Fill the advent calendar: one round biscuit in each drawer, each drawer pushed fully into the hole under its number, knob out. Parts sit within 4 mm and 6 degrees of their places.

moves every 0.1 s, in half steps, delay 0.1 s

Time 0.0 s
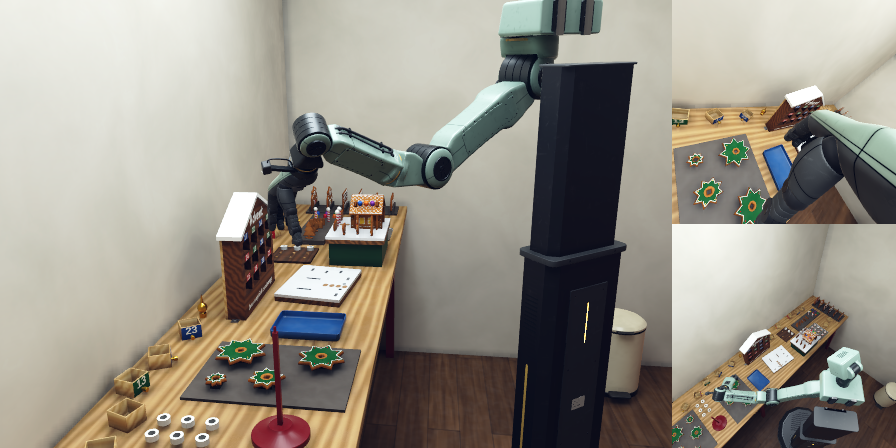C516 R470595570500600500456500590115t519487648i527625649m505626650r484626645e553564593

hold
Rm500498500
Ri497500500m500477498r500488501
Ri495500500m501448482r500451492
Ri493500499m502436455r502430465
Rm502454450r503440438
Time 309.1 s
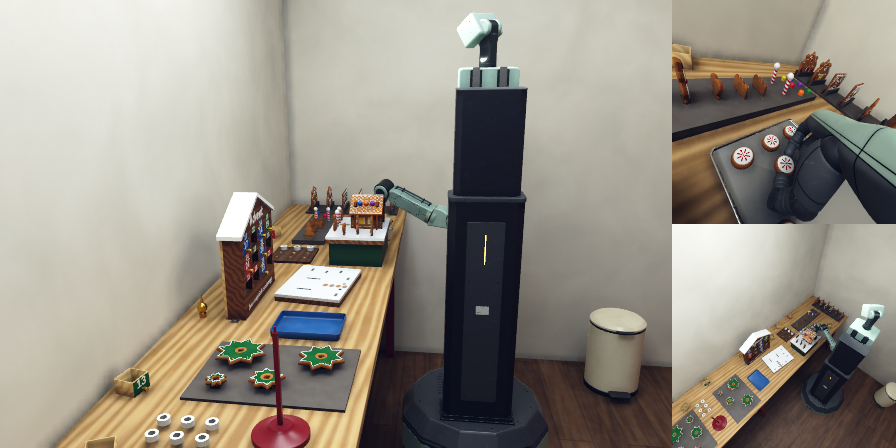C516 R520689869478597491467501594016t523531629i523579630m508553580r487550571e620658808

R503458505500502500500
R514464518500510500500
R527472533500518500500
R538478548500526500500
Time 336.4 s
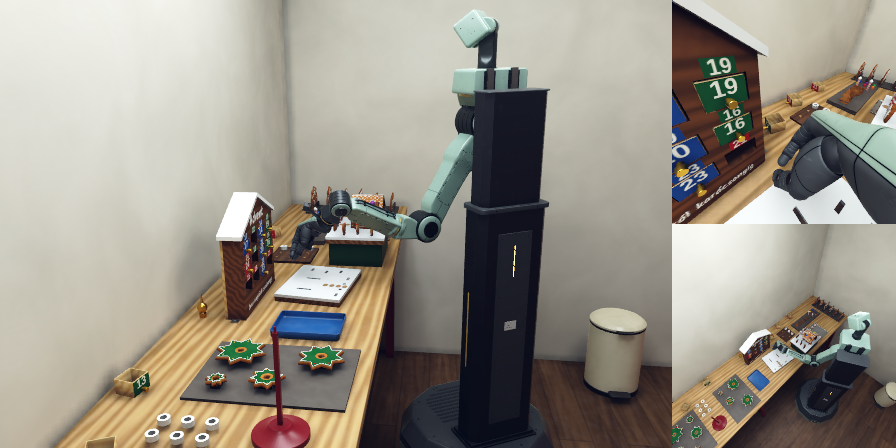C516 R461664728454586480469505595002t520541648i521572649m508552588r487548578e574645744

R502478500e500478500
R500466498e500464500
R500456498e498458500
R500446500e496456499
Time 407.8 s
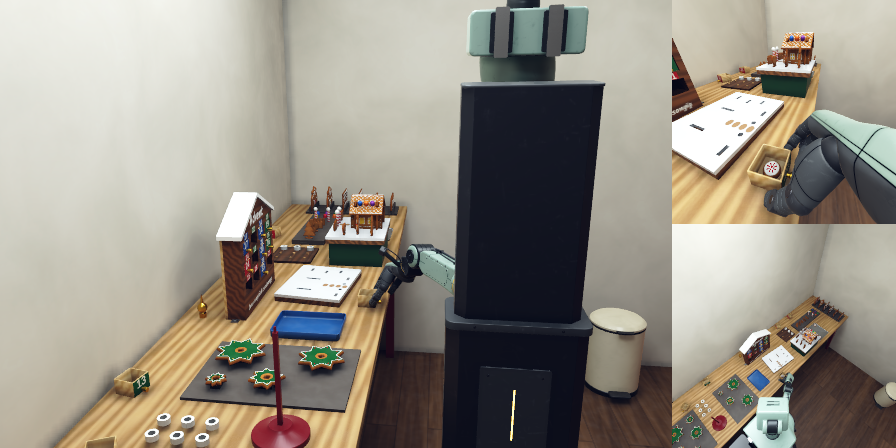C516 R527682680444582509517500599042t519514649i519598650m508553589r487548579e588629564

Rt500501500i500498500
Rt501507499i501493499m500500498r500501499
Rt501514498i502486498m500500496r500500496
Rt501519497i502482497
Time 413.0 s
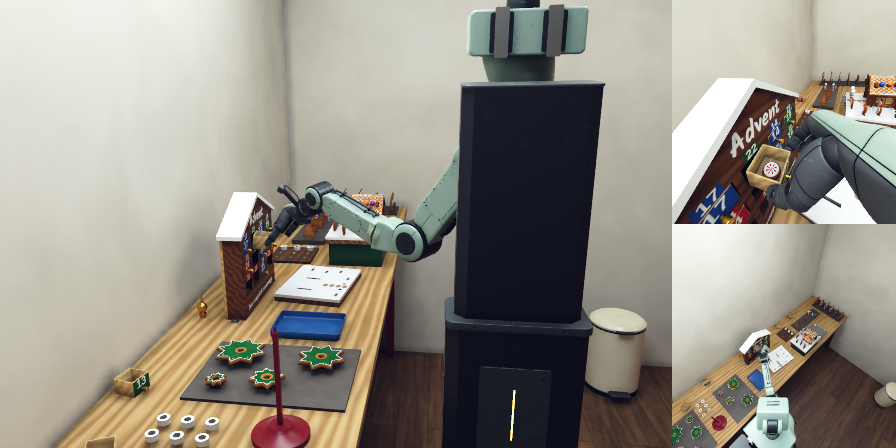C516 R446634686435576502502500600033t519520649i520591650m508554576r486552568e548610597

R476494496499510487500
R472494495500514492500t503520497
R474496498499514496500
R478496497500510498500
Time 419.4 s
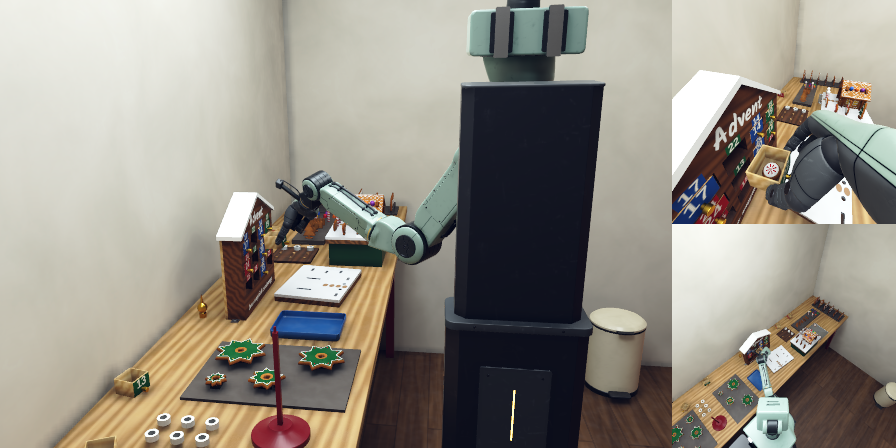C516 R456632683446584507514500599033t520520649i520591650m508554576r486552568e547611594

hold
R502500500500500502500
hold
R500500502499500498500
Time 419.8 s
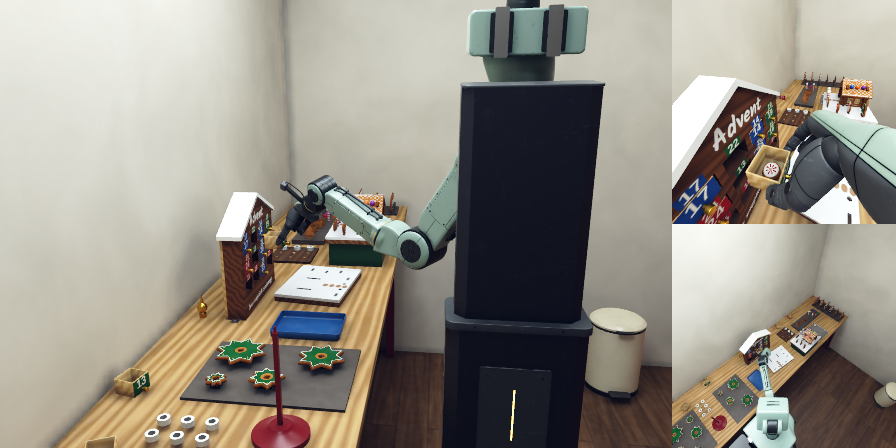C516 R456633682442581508514500599033t520520649i520591650m508554576r486552568e551613592

R493496502494500484500
R486492505489500470500
R482490506488500466500
R484492504490500467500
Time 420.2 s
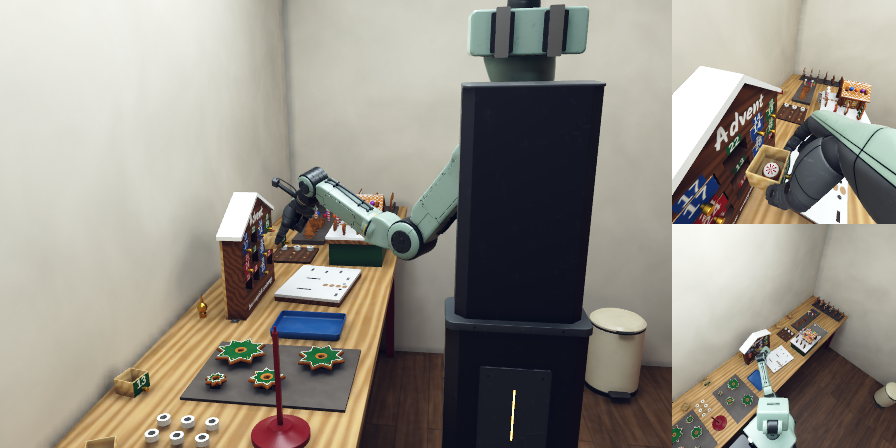C516 R455632683454589503514504599033t520520649i520591650m508554576r486552568e545609596

R491494502493500480500
R500496500499500496500
R509502496505500514500
R516506496509500529500
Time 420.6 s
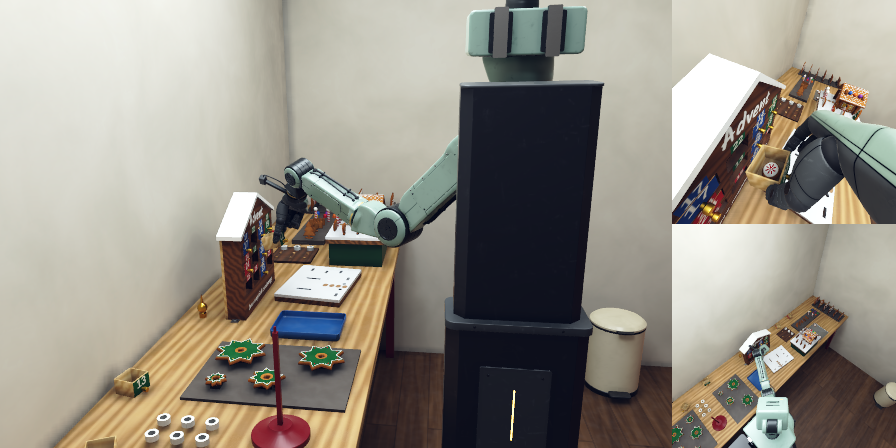C516 R454631683464593500514505599033t520520649i520591650m508554576r486552568e537601600

R518508494512500536500
R516506494512500534500
R509504496507500520500
R502500499502500507500
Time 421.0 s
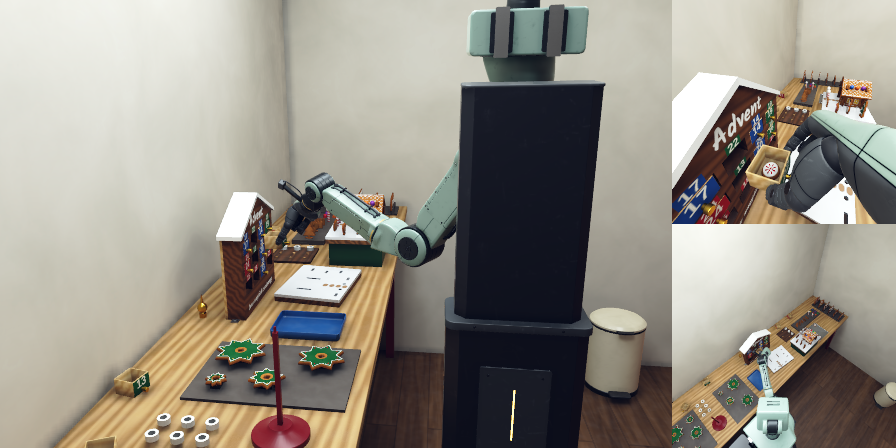C516 R456633682443582507514501599033t520520649i520591650m508554576r486552568e549612593

hold
hold
hold
R502500500
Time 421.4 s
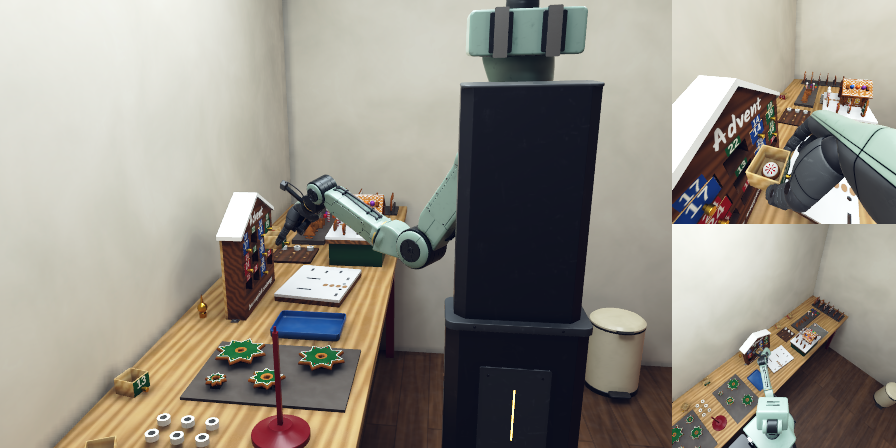C516 R456633682442581508514500599033t520520649i520591650m508554576r486552568e550613592

hold
R501502502
hold
R500500500
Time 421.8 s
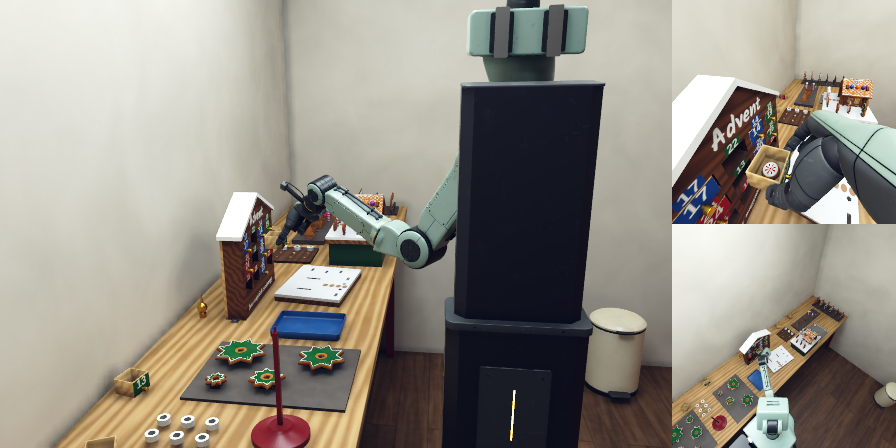C516 R456633683442581508514500599033t520520649i520591650m508554576r486552568e550613593

hold
hold
R493496502495500486500
R486492505489500470500
R482488506488500464500
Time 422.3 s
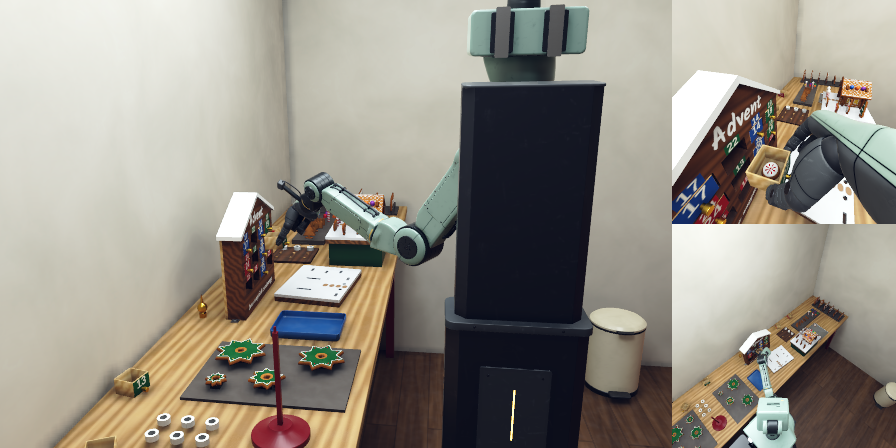C516 R456632683448585506514502599033t520520649i520591650m508554576r486552568e548611594

R484492504488500466500
R491494502493500480500
R500496500499500496500
R509502496505500514500
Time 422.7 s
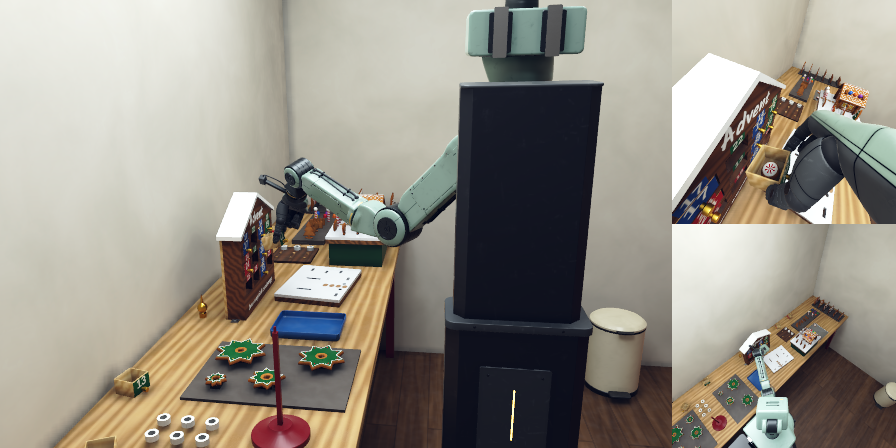C516 R454632684466594499515506599033t520520649i520591650m508554576r486552568e537601601

R516506496511500530500
R518508494514500536500
R516506494512500534500
R509504496507500520500
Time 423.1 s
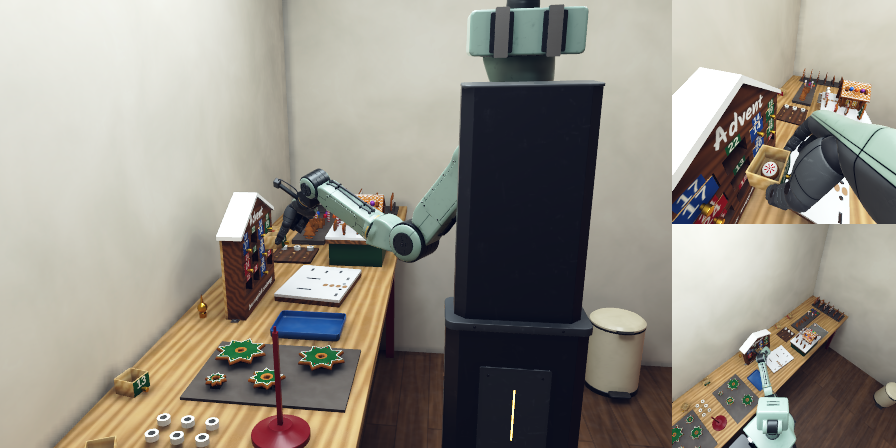C516 R456632683447585506514501599033t520520649i520591650m508554576r486552568e546610595

hold
hold
hold
hold
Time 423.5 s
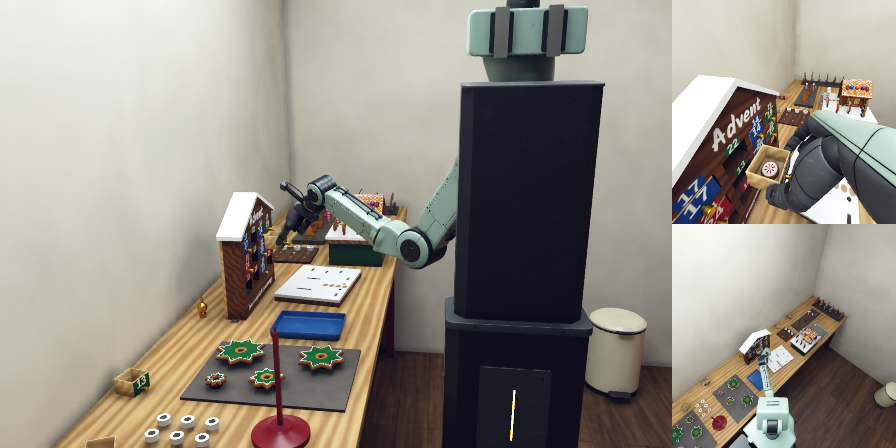C516 R456633683442581508514500599033t520520649i520591650m508554576r486552568e550613592

hold
hold
hold
hold
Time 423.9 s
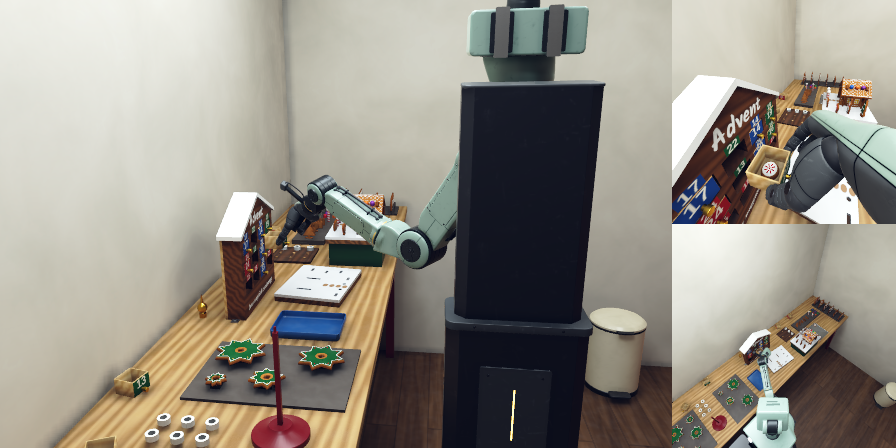C516 R456633683442581508514500599033t520520649i520591650m508554576r486552568e550613592

R482496508498488501500
R468494515498476501500
R470496513501482504500
R478504505502494511500
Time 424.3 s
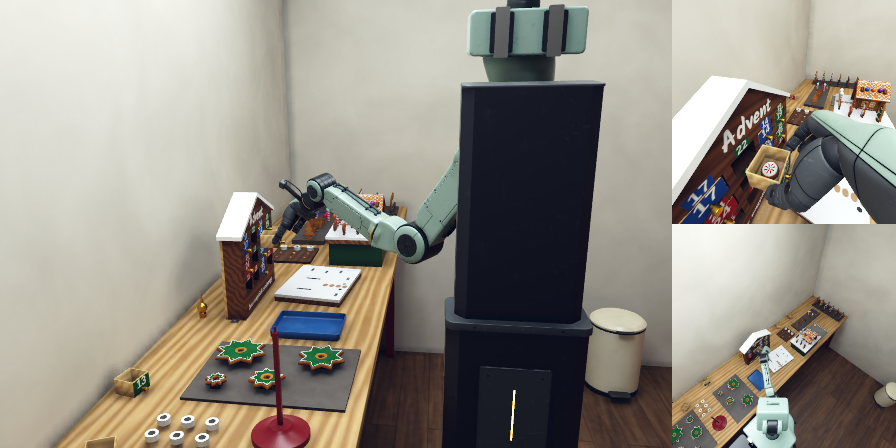C516 R452632684441581501503501600033t520520649i520591650m508554576r486552568e549611596

R485506501501500515500
R491506502501500515500
R493504502500500510500
R493504502501500506500
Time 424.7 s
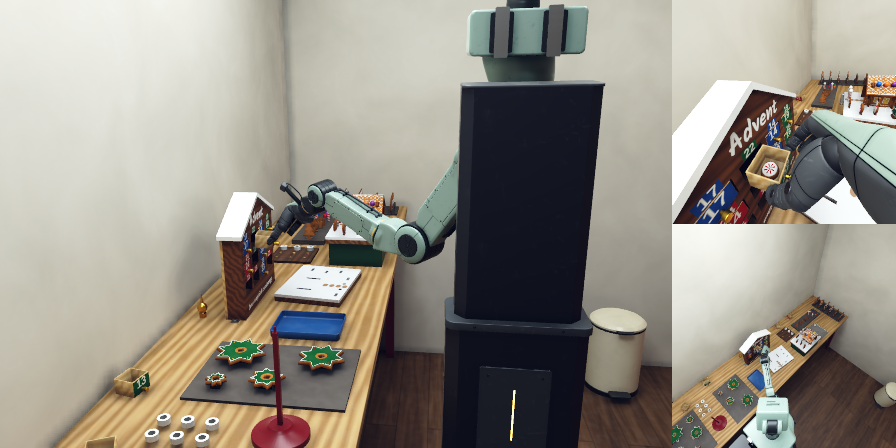C516 R448633685434575501502501600033t520520649i520591650m508554576r486552568e549611596

R493504502
R495506503
R493500502500502498500
R493498504499502494500
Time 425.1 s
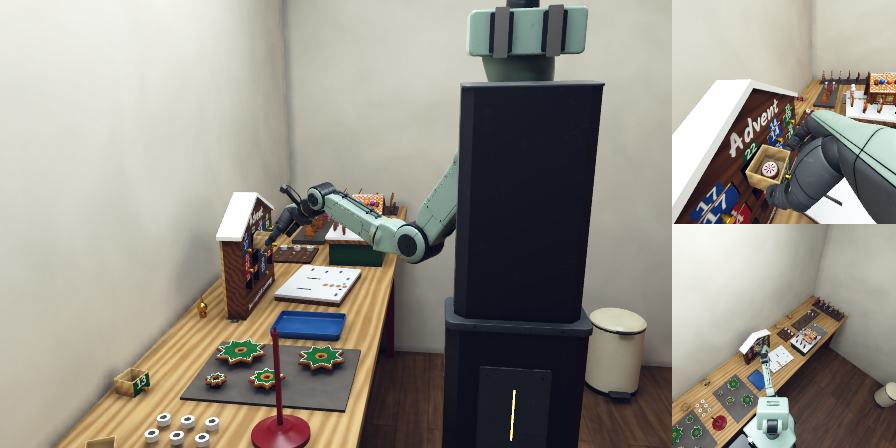C516 R447634686433574501502500600033t520520649i520591650m508554576r486552568e549611596

R487494503498502489500
R482490500499506485500
R478492497499510487500
R474492496498514491500
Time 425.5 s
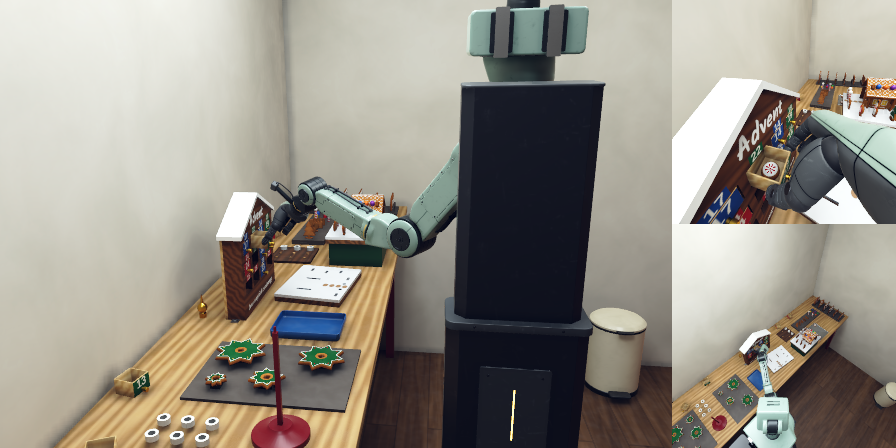C516 R444633686439579503506501600033t520520649i520591650m508554576r486552568e545608598

R474496496499514496500
R476498498500510498500
R486498499
hold
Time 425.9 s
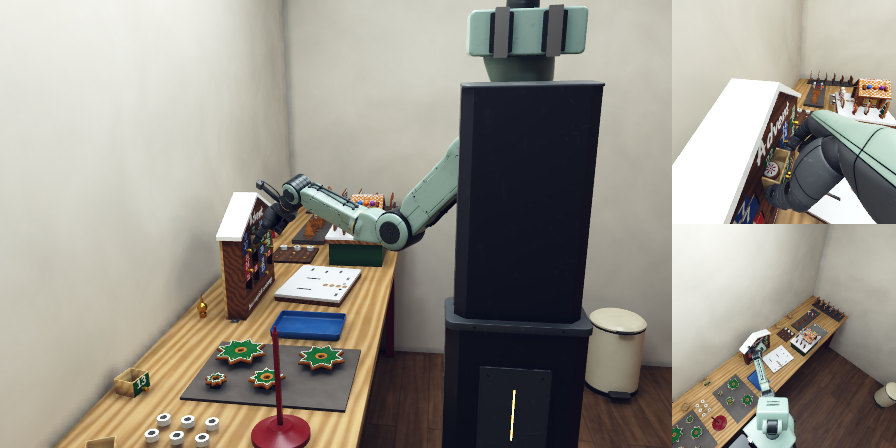C516 R438632686442581508514501599033t520520649i520591650m508554576r486552568e538603598

hold
Rt501515498i502486498
Rt500505500i500495500
Rt500499500i500501500
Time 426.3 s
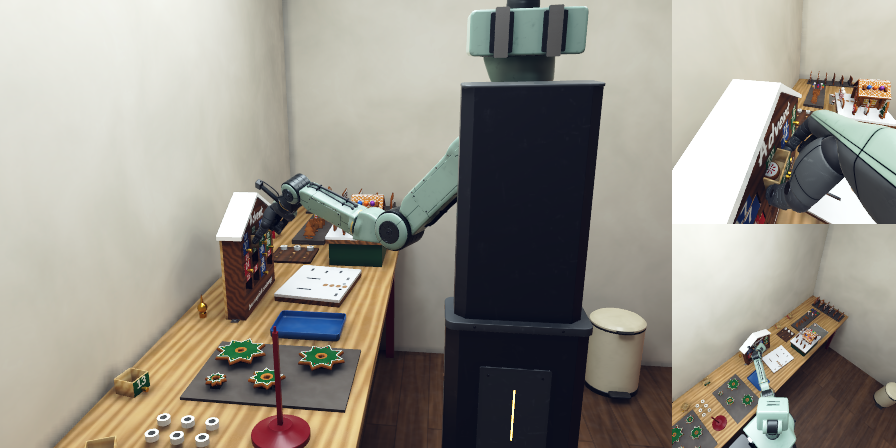C516 R438632685442581508514501599034t520520649i520592650m508554576r486552568e537603598

hold
Rt500499500
Ri500501500
Rt500497500i500503500
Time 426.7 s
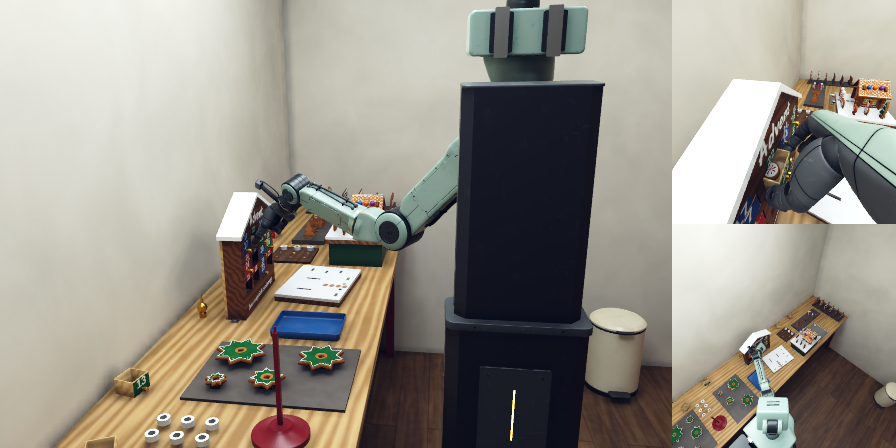C516 R438632685442581508514501599037t519518649i520593650m508554576r486552568e537603598

Rt500495500i500506500m500499504r500498503
Rt500496500i500504500m500500507r501497507
Rm500500507r501497508
R502500500m500500507r500499507
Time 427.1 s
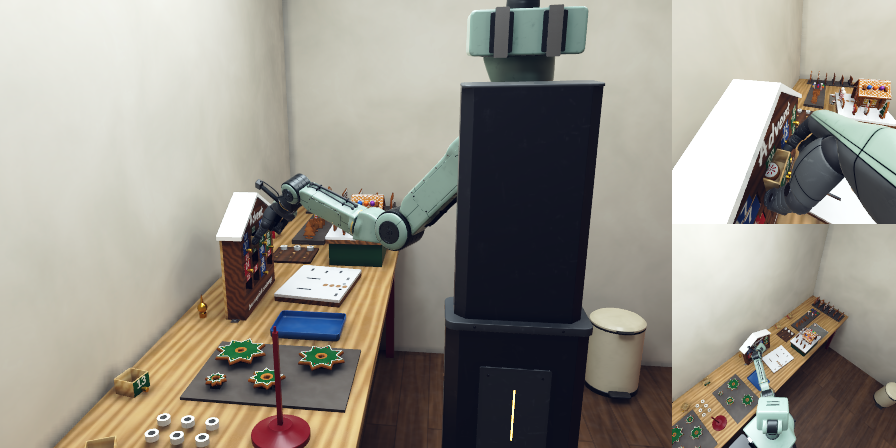C516 R438632685442581508514501599043t519514649i520598650m508553581r486549573e538603598

R511500498m500499506r500500505
R522500495t500501500m500499505r500500503
R529496493492494500500r500500502
R528490486484488500500m500500502
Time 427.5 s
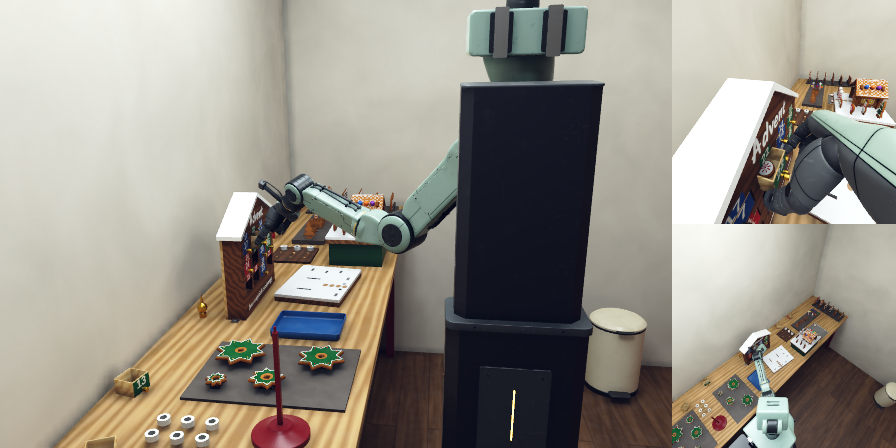C516 R441633685442581507514502599043t520514649i520598650m508552588r487549579e539604597

R516492477
R501498469
R487500470
R479498478
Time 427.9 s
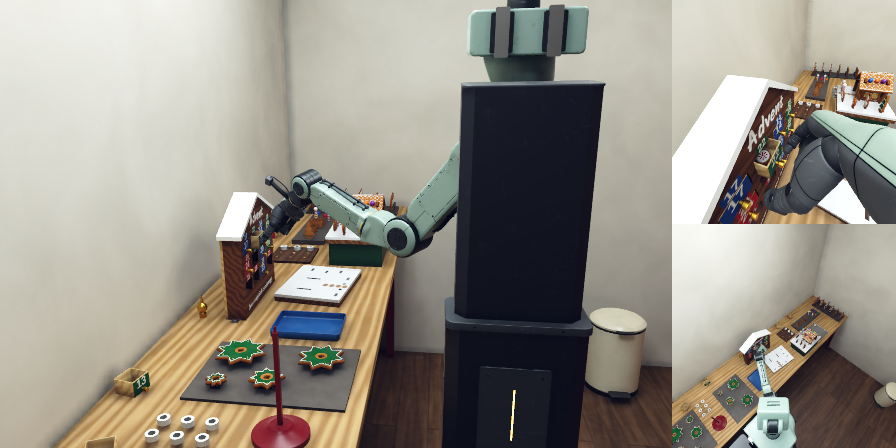C516 R444631679442581499509508599042t520514649i520598650m508552590r486549579e542607597

R476500488
R478500499
R477498503
R479500501
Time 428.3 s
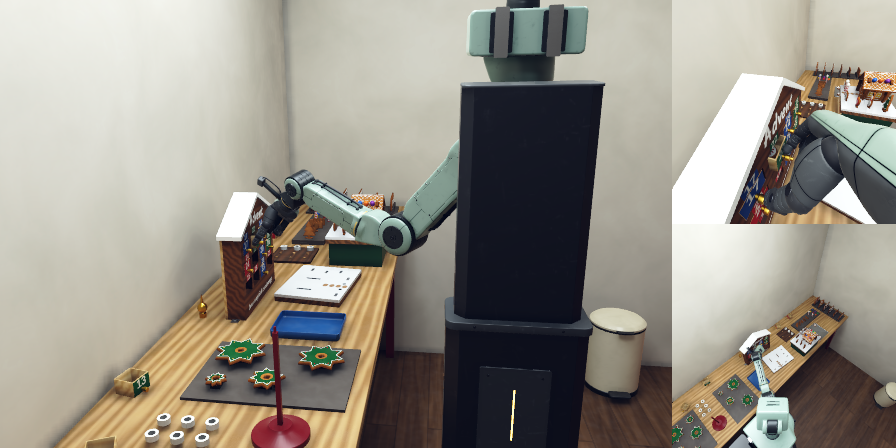C516 R439631677442581499509508599042t520514649i520598650m508552590r486549579e540605596

R482498500
R487498501
R494500501
hold
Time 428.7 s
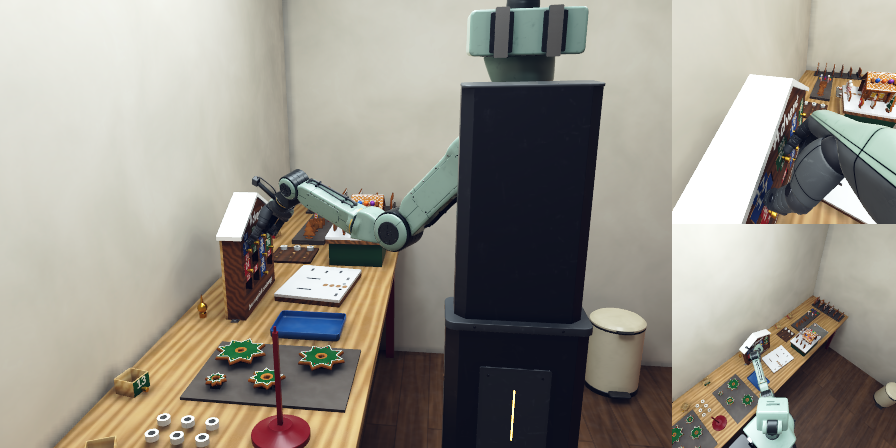C516 R436631677442581499510508599042t520514649i519598650m508552590r486549579e537603597

hold
R506500499
R519500497
R541502494
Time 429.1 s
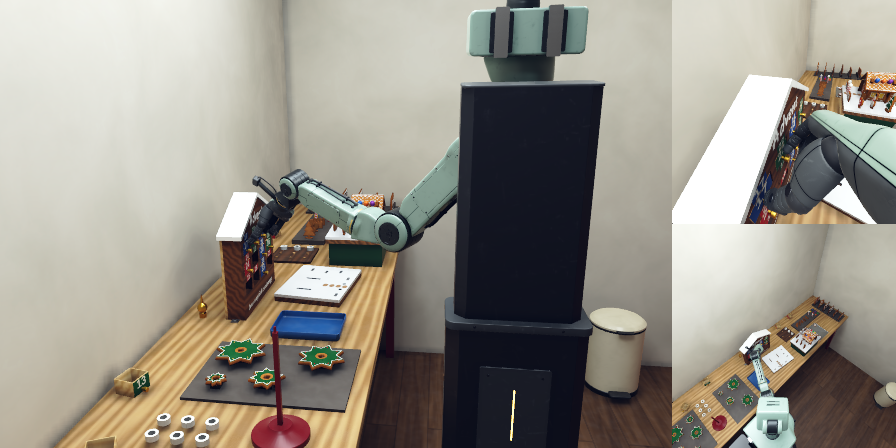C516 R436631677442581499510508599042t520514649i519598650m508552590r486549579e537603597

R555506487t500498500i500502500
R556520475t500497500i500503500
R551536461502504500500
R546544456502506499500
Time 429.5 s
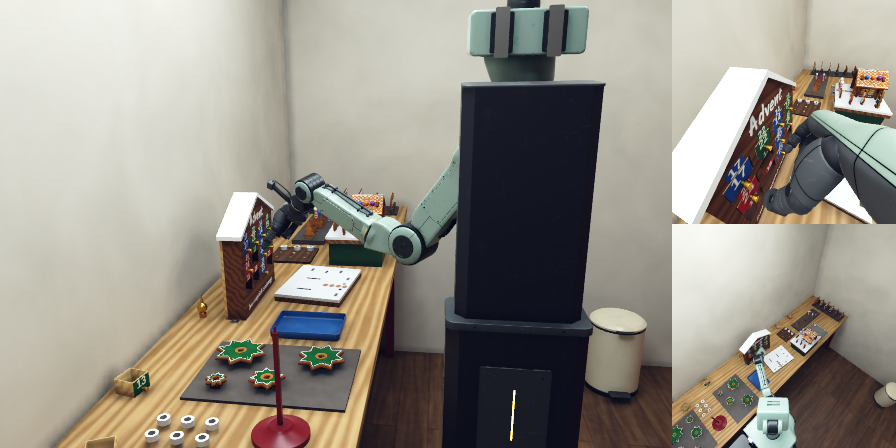C516 R448634673442581499510508599045t519512649i520600650m508552590r486549579e545610592

R541542459502504499500
R532532471502502499500
R521520482
R510508492
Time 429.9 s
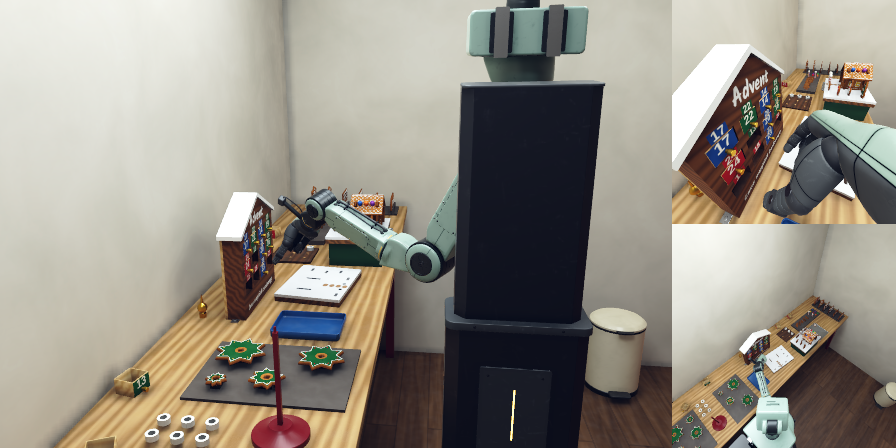C516 R456642665442582503513505599046t519511649i520601650m508552590r486549579e555618583

R502502499500500500500
hold
hold
R500500500
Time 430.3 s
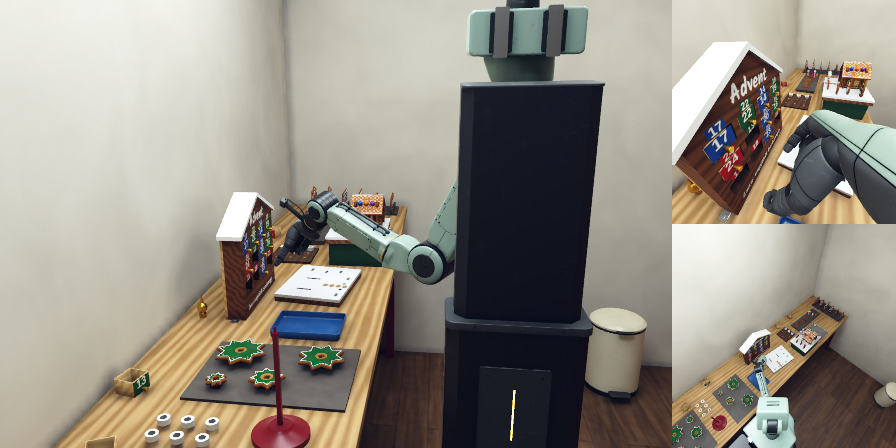C516 R457643665442582503513505599046t519511649i520601650m508552590r486549579e556619582

B495500500
B485500500
B474500500
B465500501
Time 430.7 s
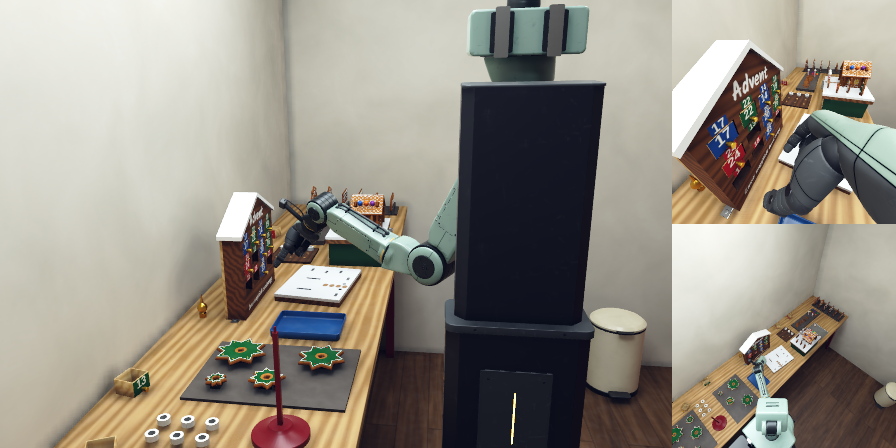C516 R456643661442582503513506599046t519511649i520601650m508552590r486549579e555619580

B457500501
B451500501
B446500500
B444500500
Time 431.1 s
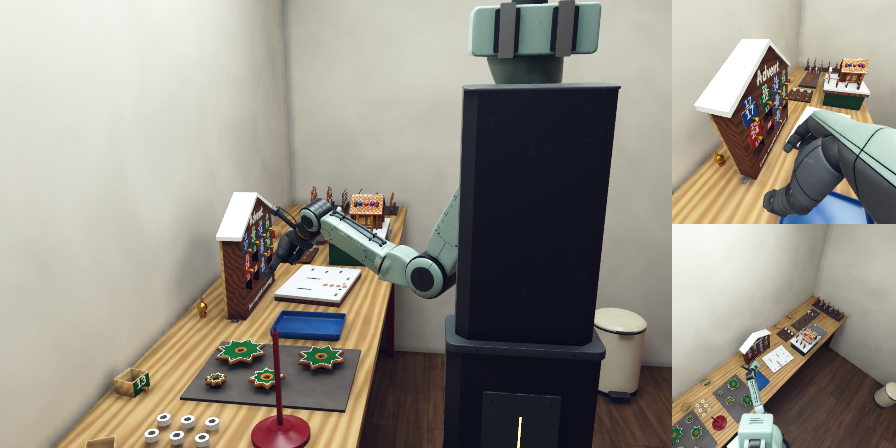C516 R452643640442582503513506599046t519511649i520601650m508552590r486549579e552619561

B443500500
B444500501
B447500501
B452500500
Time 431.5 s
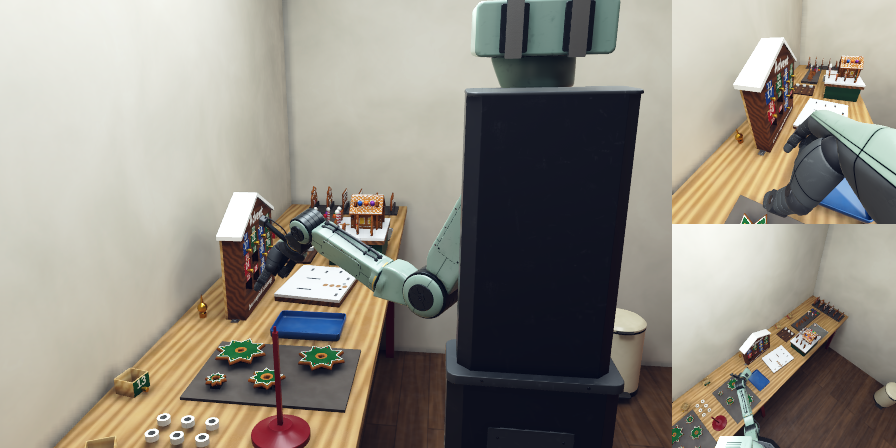C516 R448642615442582503513505599046t519511649i520601650m508552590r486549579e548619536

B460500500
B468500500
B477500500
B488500500
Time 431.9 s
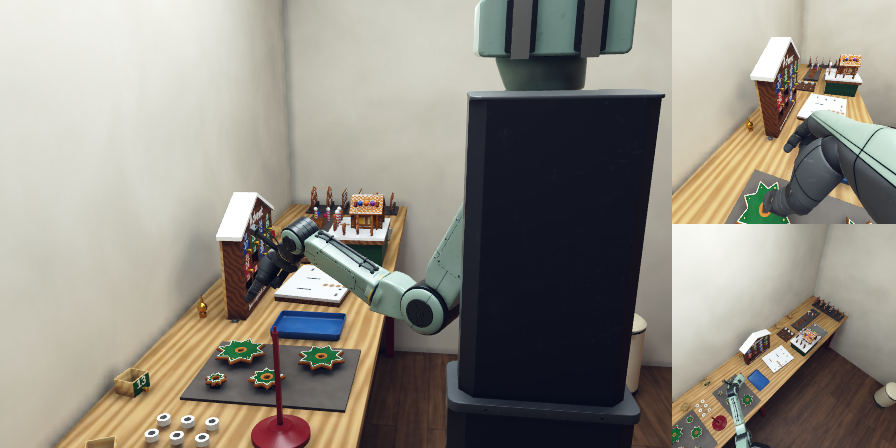C516 R445642598442582503513505599046t519511649i520601650m508552590r486549579e545619518

B497500502
B500500509
B500500520
R499498498 B500500532
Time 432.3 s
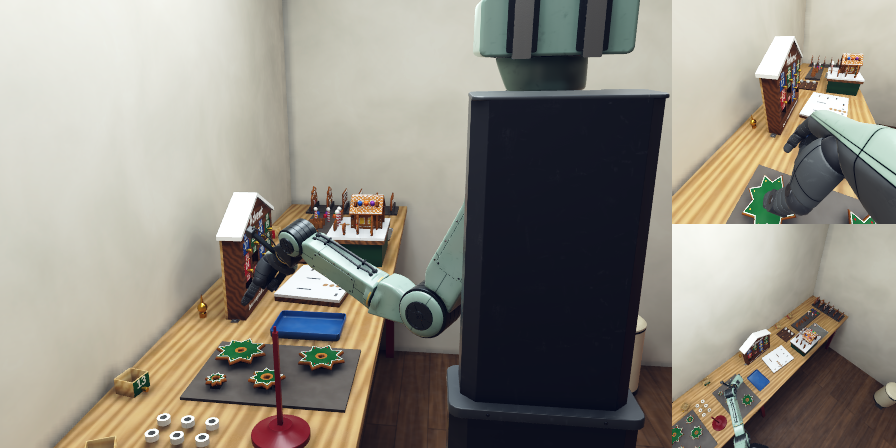C516 R442643595442582502511506599046t519511649i520601650m508552590r486549579e544619514

R496498493 B500500541
B500500548
B500500554
B500500559
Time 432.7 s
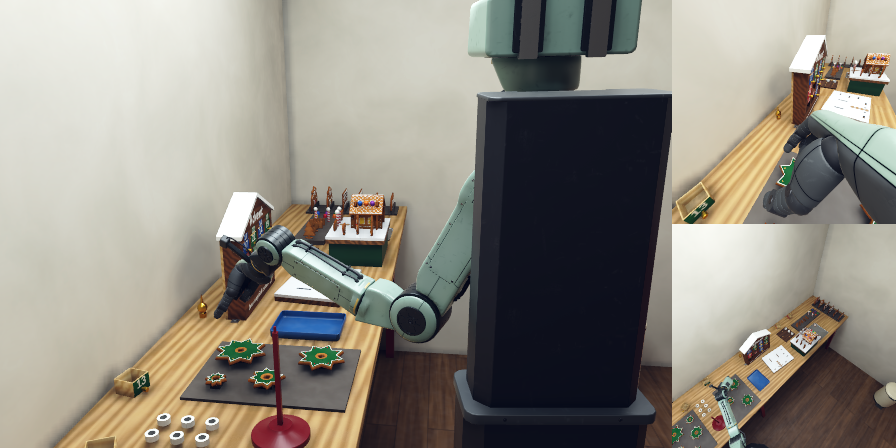C516 R426643575442582494497505600046t519511649i520601650m508552590r486549579e538619510

R500500500 B500500560
B500500560
B500500558
B500500554
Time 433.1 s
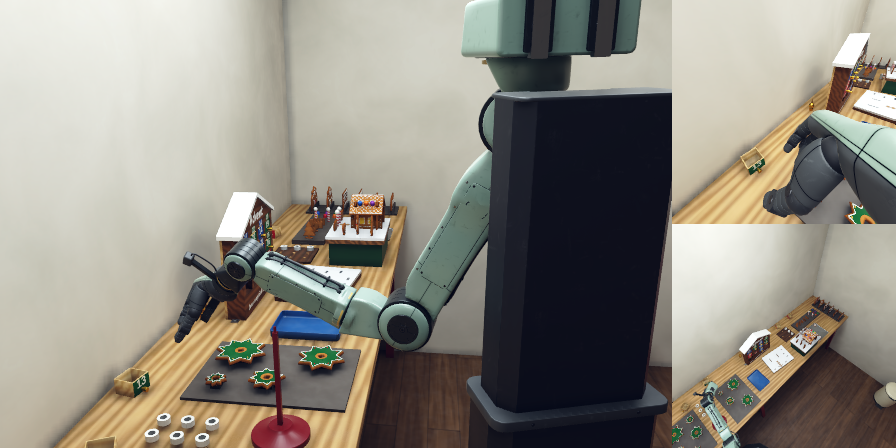C516 R409643545445582483479505598046t519511649i520601650m508552590r486549579e531619502

B500500548
B500500540
B500500530
R501498502 B500500519
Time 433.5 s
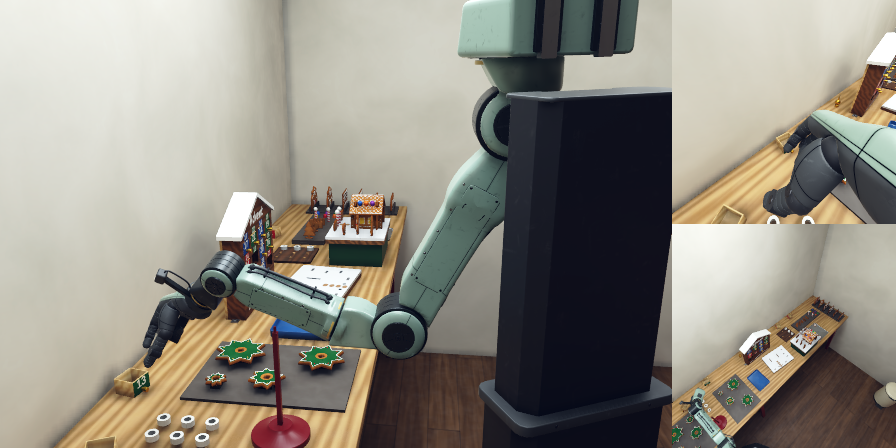C516 R400643521448582476465505594046t519511649i520601650m508552590r486549579e527619495

B500500509
R503500505
hold
R500500500
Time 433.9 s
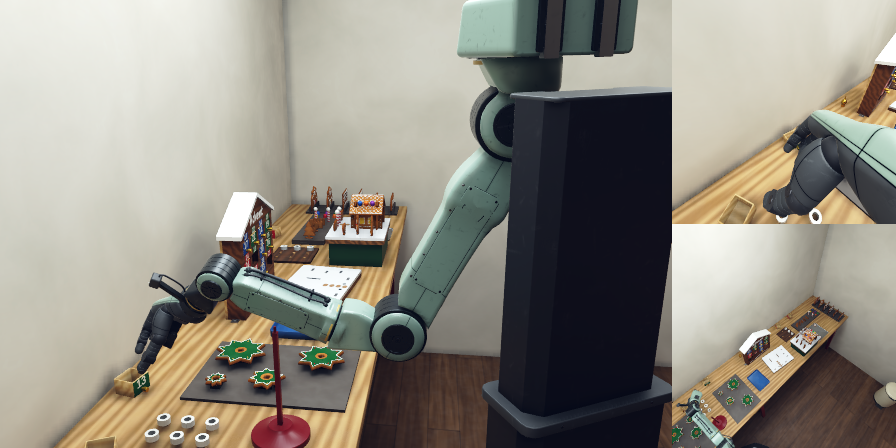C516 R399643517448582475463505593046t519511649i520601650m508552590r486549579e526619494

hold
hold
hold
R496506493
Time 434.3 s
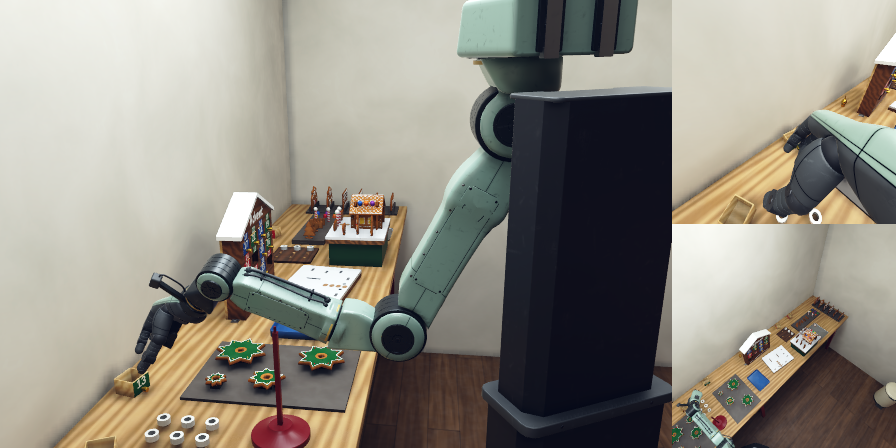C516 R399643517448582474463505593046t519511649i520601650m508552590r486549579e526619494

R489516485502502500500
R480530470502504500500
R472542456502506500500
R464552444504508501500
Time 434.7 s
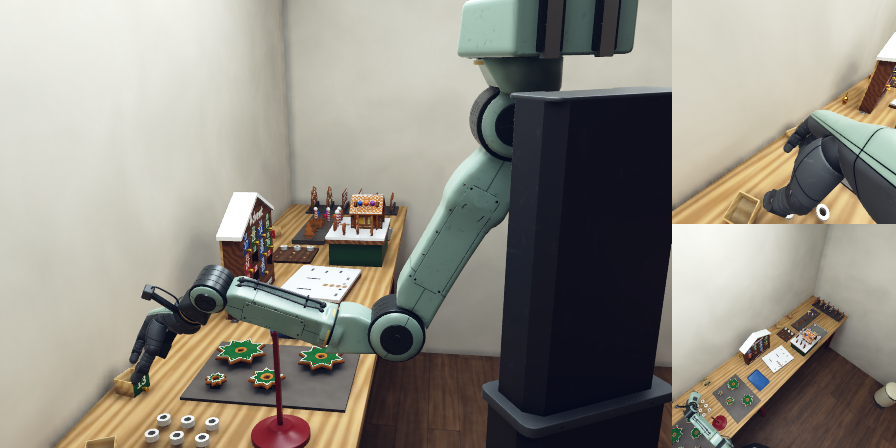C516 R396648512448582476465505594046t519511649i520601650m508552590r486549579e525618492

R460558437506508501500
R461556439505506503500
R468548447503506503500
R479542466
